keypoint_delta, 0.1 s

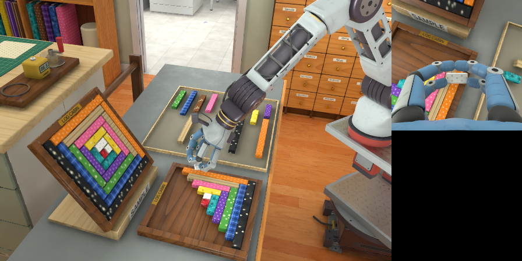R 4 685 820, -55 83 -8, -13 0 99, 0, tips 18 -9 130, 18 4 130, -18 26 130, -18 -26 130. Base. Camera 758, 1 58 82, 100 -2 0

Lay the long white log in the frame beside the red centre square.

R505501450500502523508502523t500501499i500498498m500497499r500503499 B500500500
